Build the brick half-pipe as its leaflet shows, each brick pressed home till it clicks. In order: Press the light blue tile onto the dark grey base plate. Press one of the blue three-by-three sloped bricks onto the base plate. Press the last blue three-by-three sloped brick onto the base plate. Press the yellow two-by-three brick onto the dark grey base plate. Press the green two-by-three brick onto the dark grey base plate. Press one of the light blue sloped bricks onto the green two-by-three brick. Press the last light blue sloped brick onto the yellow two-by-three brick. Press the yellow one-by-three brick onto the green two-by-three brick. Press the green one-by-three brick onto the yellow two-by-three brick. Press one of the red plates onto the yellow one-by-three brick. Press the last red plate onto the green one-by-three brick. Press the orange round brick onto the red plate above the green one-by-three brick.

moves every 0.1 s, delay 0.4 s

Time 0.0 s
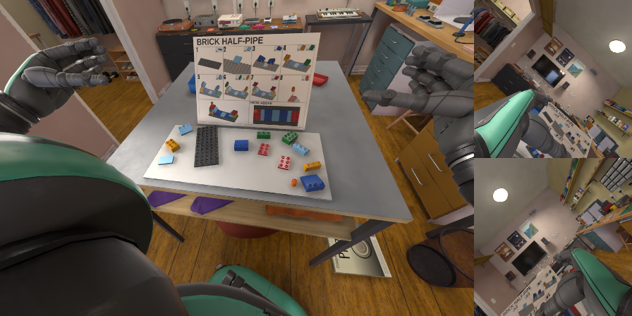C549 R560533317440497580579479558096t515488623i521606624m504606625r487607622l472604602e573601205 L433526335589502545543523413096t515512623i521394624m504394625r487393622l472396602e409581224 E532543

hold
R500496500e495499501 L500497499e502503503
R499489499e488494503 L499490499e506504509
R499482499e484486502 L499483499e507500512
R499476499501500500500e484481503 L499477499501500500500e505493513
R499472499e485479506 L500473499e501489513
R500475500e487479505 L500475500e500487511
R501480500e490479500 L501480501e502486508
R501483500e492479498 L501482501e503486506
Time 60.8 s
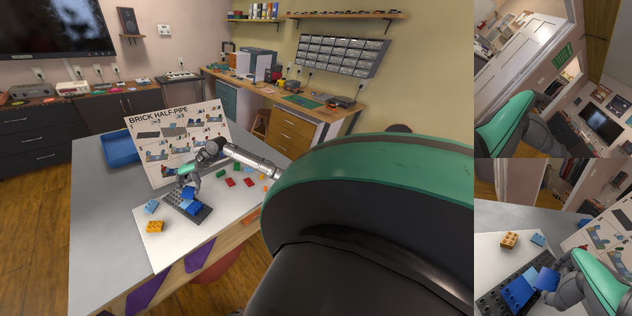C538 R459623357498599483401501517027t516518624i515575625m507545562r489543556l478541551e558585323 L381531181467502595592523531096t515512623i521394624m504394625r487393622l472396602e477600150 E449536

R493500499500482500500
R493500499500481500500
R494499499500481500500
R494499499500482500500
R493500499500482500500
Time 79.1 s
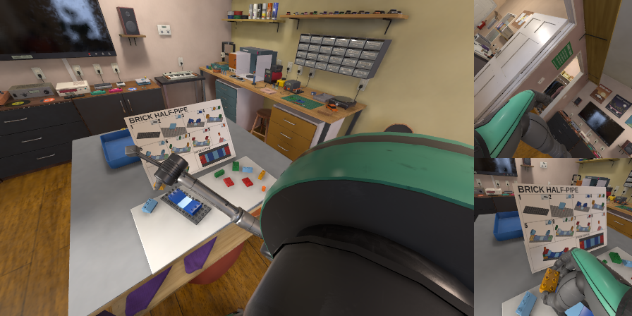C538 R439608355448585506514501599027t515518624i515575625m506545563r490542556l478542551e534604300 L381531181467502595592523531096t515512623i521394624m504394625r487393622l472396602e477600150 E449536

R501519508500517500500e491496506
R500528506500512500500e497499502
R500532504500506500500
R501528501
R501520500500501500500
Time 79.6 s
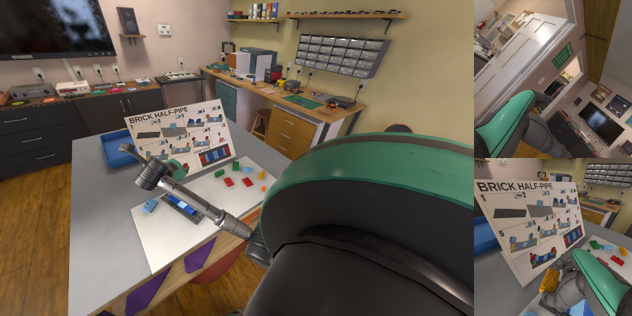C538 R440612360454585524548501588027t515518624i515575625m506545563r490542556l478542551e524604299 L381531181467502595592523531096t515512623i521394624m504394625r487393622l472396602e477600150 E449536

R500510500
hold
R500500500
hold
hold
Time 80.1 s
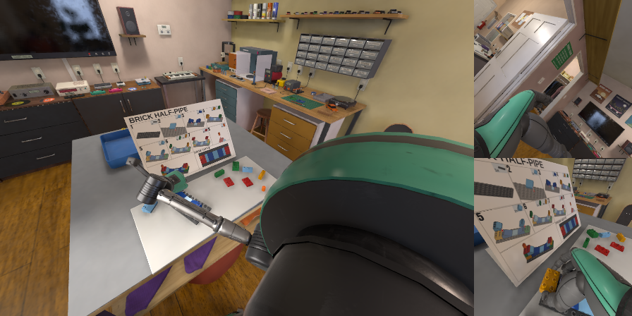C538 R440626362457586528556501583027t515518624i515575625m506545563r490542556l478542551e524604298 L381531181467502595592523531096t515512623i521394624m504394625r487393622l472396602e477600150 E449536

R502501499500499500500
R503503498
R503504498
R502503498
R501503499
R501503500
R501503501
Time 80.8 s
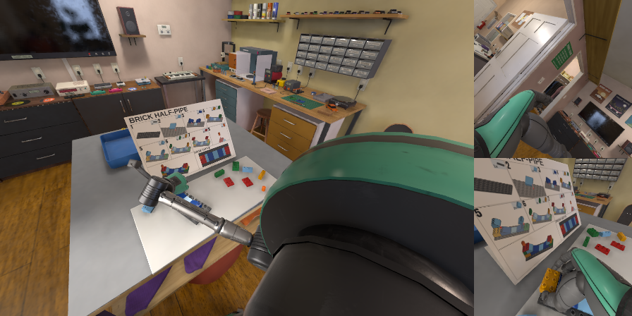C538 R441627361456586528555501584027t515518624i515575625m506545563r490542556l478542551e525605297 L381531181467502595592523531096t515512623i521394624m504394625r487393622l472396602e477600150 E449536

hold
R500501499
R499501498
R499502499
R500503500
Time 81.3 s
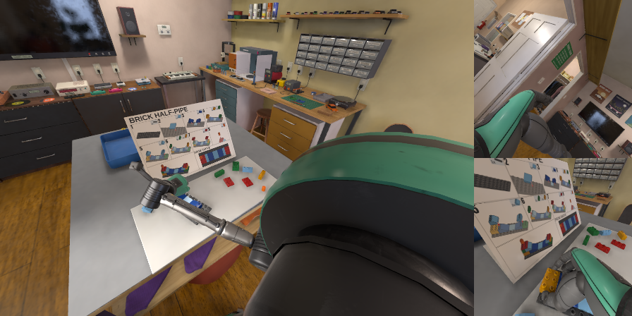C538 R441628361456585528555501584027t515518624i515575625m506545563r490542556l478542551e526605297 L381531181467502595592523531096t515512623i521394624m504394625r487393622l472396602e477600150 E449536

R500503501
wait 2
R500503500t501525494i503475494r500501500
R500504500t502534490i505467489
R501507499t502536489i505465488
R502511499t502536488
R502514498i501464487
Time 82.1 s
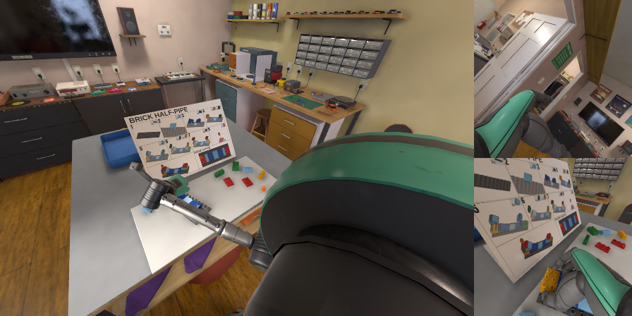C538 R441628361456585528555501584027t515518624i515575625m506545563r490542556l478542551e526605297 L381531181467502595592523531096t515512623i521394624m504394625r487393622l472396602e477600150 E449536

R502516498
R502517498500500498500
R502516498501500496500
R501516498502500495500
R501516498502501495500t500535489
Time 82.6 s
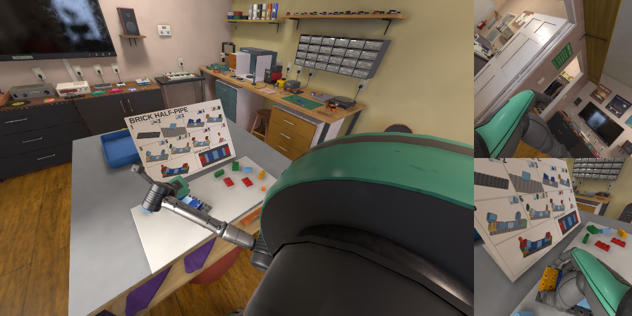C537 R441630361455585529555500584026t517519624i516575625m506545563r490543556l478542551e527606296 L381531181467502595592523531096t515512623i521394624m504394625r487393622l472396602e477600151 E449536

R501516499501501496500
hold
hold
R501509500496501499500t499518496i502481496
R501503501494501500500t499500500i500499500
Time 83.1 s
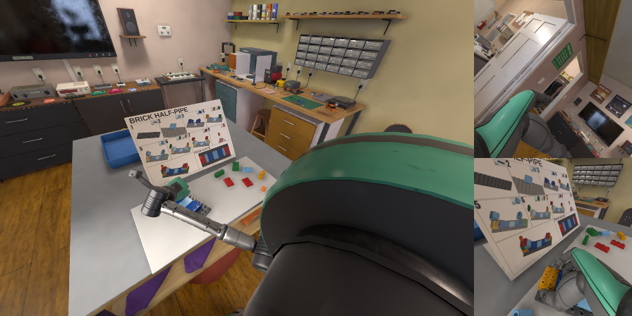C537 R441630361457584533554495584025t521520624i516575625m506545563r490543556l478542551e527606296 L381531181467502595592523531096t515512623i521394624m504394625r487393622l472396602e476600151 E449536

R500501501495501501500t500499500i500501500e499499503
R500500500t500499500i500502500
R500500500499501500500t501499500i500502500
R500499500
R501492501t498492500i499507500m500499503r500499502l500499501
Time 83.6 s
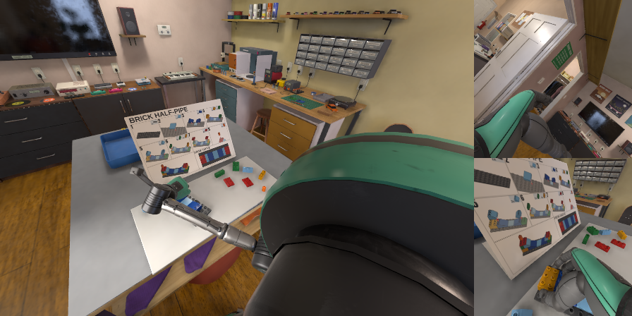C538 R442630360457585529554499584028t521518624i516576625m506545563r490543556l478542551e528606295 L381531181467502595592523531096t515512623i521394624m504394625r487393622l472396602e477600150 E449536

R504485503500499500500t496491500i499510500m500499506r500497504l501497503
R513483510499496499500t495493500i499507500r500498506l501498505
R524486518498493498500i500501500m500500506r500500504l501499503
R535490526498491497500t498499500m500500506r500500503l500500502
R541494530498490497500r500500502l500500502e539492515
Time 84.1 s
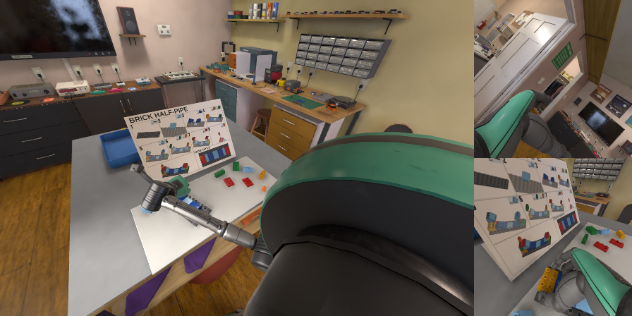C538 R442628360457586528555501584035t520513624i515582626m506544564r490542557l478541552e528605296 L381531181467502595592523531096t515512623i521394624m504394625r487393622l472396602e477600150 E449536

R543496531498489497500r500500502e542489515
R543497531499489496500t499500501m500500501r500500502e541487513
R543498531499489496500r500500502l501500502e539485512
R543499532499489496500
R544499532499489496500t500501500r500500502
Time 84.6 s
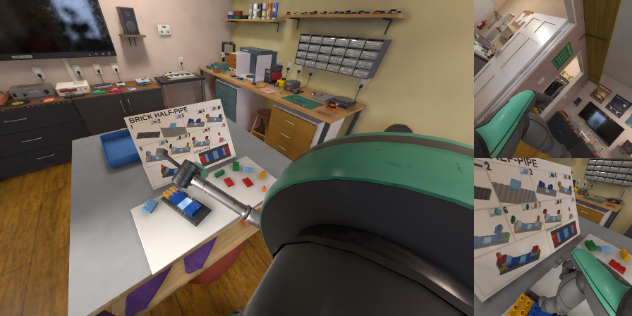C538 R459622372457588519541501591042t516508624i515585626m506544573r490541563l478539557e541603302 L381531181467502595592523531096t515512623i521394624m504394625r487393622l472396602e477600150 E449536

R544499532499489497500
R543500531499489497500
R541500530500490496500
R537500526500491496500
R531501522500492497500
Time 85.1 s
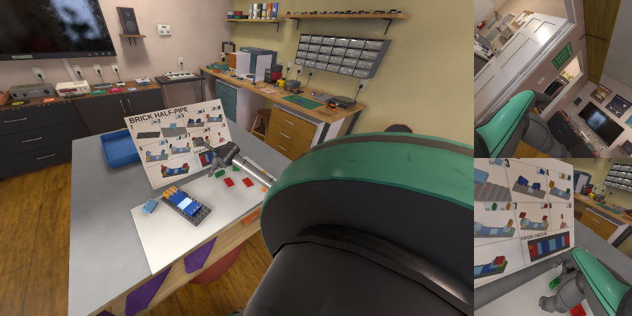C538 R482621389461592508521500598041t515508625i515585626m506544574r490541566l479539559e561595309 L381531181467502595592523531096t515512623i521394624m504394625r487393622l472396602e477600150 E449536

R523502517500494498500e511487506
R516503511500496499500
R508502505
hold
hold
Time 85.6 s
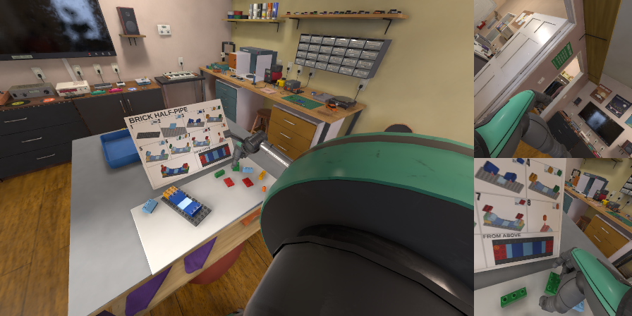C538 R501622402465594501504500600041t515509625i515585626m506544574r490541566l479539559e572586313 L381531181467502595592523531096t515512623i521394624m504394625r487393622l472396602e477600150 E449536

hold
hold
R499505499
R499510499501500499500
R499513499
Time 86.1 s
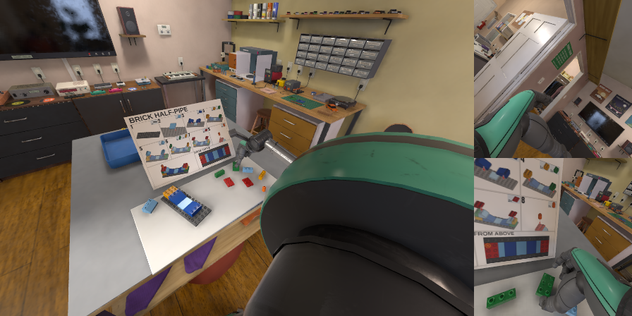C538 R505622405466594500500500600041t515509625i515585626m506544574r490541566l479539559e574583314 L381531181467502595592523531096t515512623i521394624m504394625r487393622l472396602e477600150 E449536

R499513499t500501500i500498500
R499511499
R500508499t500507500i500492500m500500499r500500498l500500499
R500505500t500502500i500498500m500500501r500499500l500500501
Rt500506499i500493499m500500499r500500499l500500499
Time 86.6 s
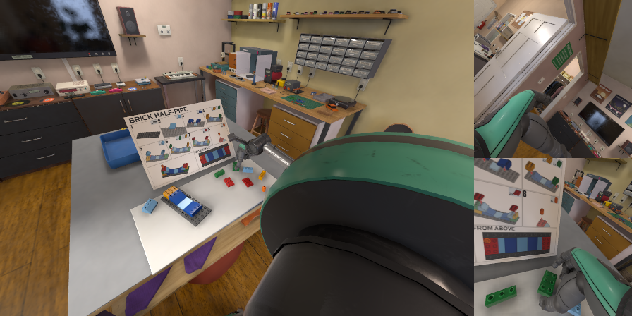C538 R504627405467594501500500600041t515509625i515585626m506544574r490541566l479539559e574584313 L381531181467502595592523531096t515512623i521394624m504394625r487393622l472396602e477600150 E449536

R500501500t500499500i500502500m500500501r500500501l500500501
Rt500501500i500498500
Rt500504500i500495500
Ri500495500
Rt500505500i500495500
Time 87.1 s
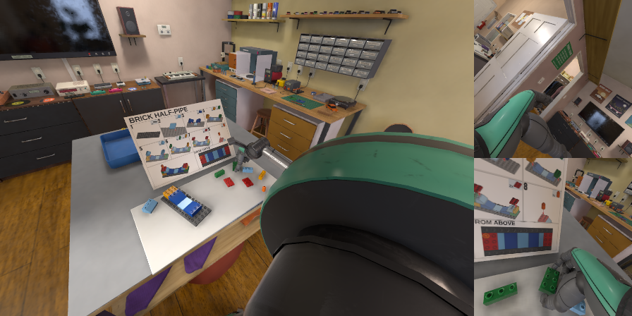C538 R504630405467594501500500600032t515514624i515578625m506544574r490540566l479539559e573586312 L381531181467502595592523531096t515512623i521394624m504394625r487393622l472396602e477600150 E449536

Rr500500499
Rt500511498i501488498m500500497r500500497l501501498
Rt501519497i502481496
Rt501520496i502480495m500500497r500500497l501500497
Rt502521496i503479495m500500497r500500497l501500497
Rm500500497r500500497
R500499500i502479495m500500497r500500497l500500498
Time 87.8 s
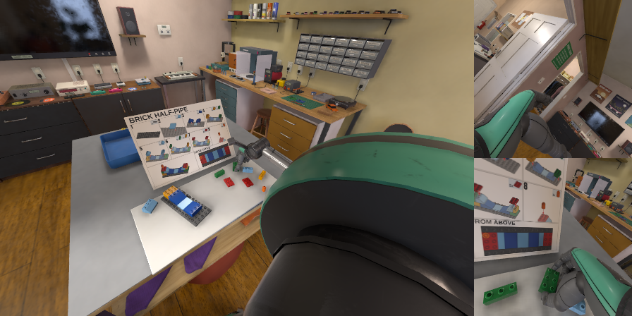C538 R504630405467594501500500600027t515517624i515575625m506544573r490540565l479539559e573586312 L381531181467502595592523531096t515512623i521394624m504394625r487393622l472396602e477600150 E449536

R499492497500501500500m500500497r500500497l500500498
R497485493500502500500
R493482484500504500500m500500497r500501497l500501498
R488482473500507500500
R483482464500509500500m500500497l500501498
R480481458500510500500e498510487
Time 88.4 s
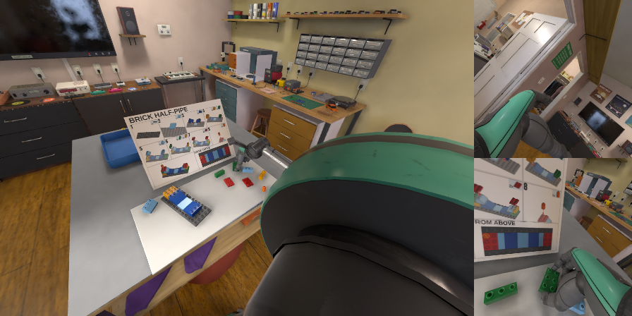C538 R504629404467594501501500600027t515517624i515574625m506544568r490540560l479540555e573586312 L381531181467502595592523531096t515512623i521394624m504394625r487393622l472396602e477600150 E449536

R479482455499511500500t501522495m500501498r500501499l500501499e496509489
R479484454499511500500e492510491
R479484454499511500500e488511494
R479485453499511500500r499501499e485512497
R478487453499511500500e481512499
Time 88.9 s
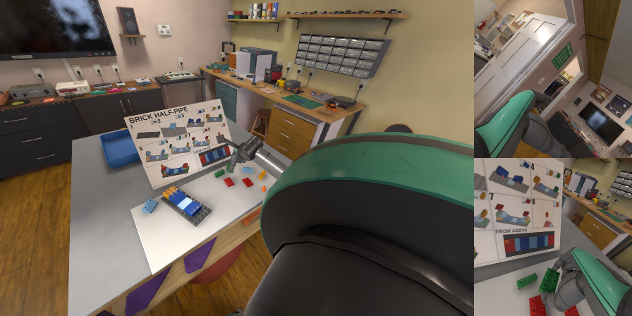C538 R497619389467594506515499599027t515517624i514574625m506544564r490541557l478541552e574589306 L381531181467502595592523531096t515512623i521394624m504394625r487393622l472396602e477600150 E449536

R477489453499511500500e476513500
R477491452500512500500e471514499
R478497452500512500500e469514497
R480510457499510500500e475513492
R483523465499508500500
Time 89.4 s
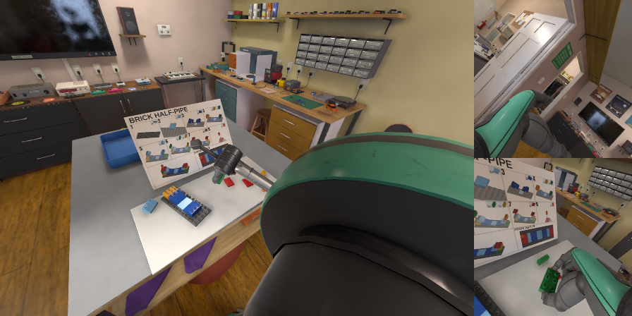C538 R487611364469594512536500593027t515518624i514574625m506545563r490542556l478542551e567595303 L381531181467502595592523531096t515512623i521394624m504394625r487393622l472396602e477600150 E449536

R490531478499505500500
R496533490
R499527497t500521495
R500519499
R500510500
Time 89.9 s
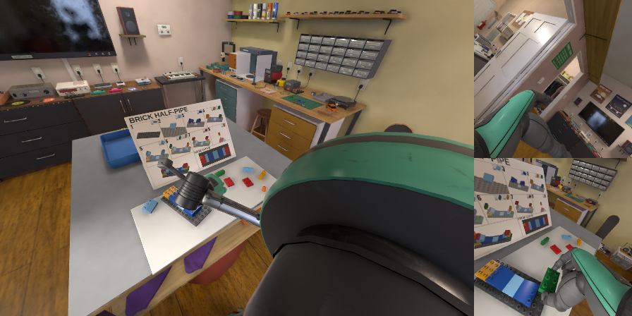C538 R477613341471594519554500584027t515518624i514574625m506545563r490543556l478542551e554602299 L381531181467502595592523531096t515512623i521394624m504394625r487393622l472396602e477600150 E449536

hold
hold
hold
R499500500501502502500
R497502500501503503500
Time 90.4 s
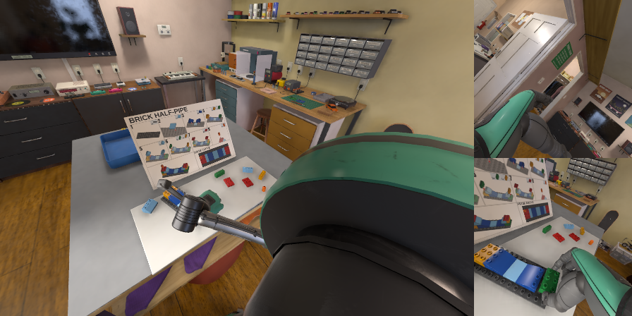C538 R475626338471594518555501583027t514517624i514574625m506545563r490543556l478542551e556604294 L381531181467502595592523531096t515512623i521394624m504394625r487393622l472396602e477600150 E449536

R497504500
R497504501e500499503
R498503501
R499503501
hold
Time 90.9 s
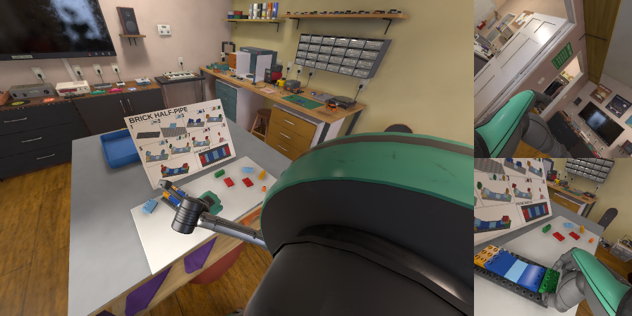C538 R474627338470593520557501582027t514517624i514574625m506545563r490543556l478542551e556604293 L381531181467502595592523531096t515512623i521394624m504394625r487393622l472396602e477600150 E449536

R500501499
R500501500
R501501501
R501502500
R501503499
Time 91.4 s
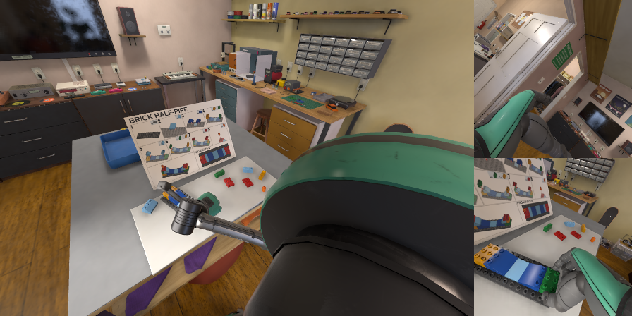C538 R474628338469593520557501582027t514518624i514574625m506545563r490543556l478542551e555604294 L381531181467502595592523531096t515512623i521394624m504394625r487393622l472396602e477600150 E449536

hold
R500503499500500500500
hold
hold
R500503500t503530492i505470491
